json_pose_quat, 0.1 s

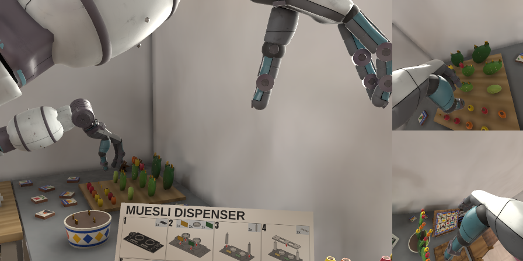R 696 -652 560, 8 -6 -99, 80 -59 10, 119, tips 21 -14 152, 30 130 154, 6 130 155. L 626 548 136, 1 1 -100, -80 -60 -1, 33, tips 21 -31 154, 34 -85 155, 9 -85 155. Camera 363 -1115 629, 34 92 -21, 94 -35 1
{"right": {"position": [0.696, -0.652, 0.560], "rotation": [0.046, 0.892, 0.448, 0.023], "gripper": 0.119, "thumb": [0.021, -0.014, 0.152], "index": [0.030, 0.130, 0.154], "middle": [0.006, 0.130, 0.155]}, "left": {"position": [0.626, 0.548, 0.136], "rotation": [0.004, -0.894, 0.448, -0.001], "gripper": 0.033, "thumb": [0.021, -0.031, 0.154], "index": [0.034, -0.085, 0.155], "middle": [0.009, -0.085, 0.155]}}

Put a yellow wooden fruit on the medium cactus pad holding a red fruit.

{"right": {"position": [0.697, -0.651, 0.560]}, "left": {"position": [0.611, 0.542, 0.095], "rotation": [0.003, -0.922, 0.387, 0.003], "gripper": 0.034, "thumb": [0.022, -0.031, 0.154]}}
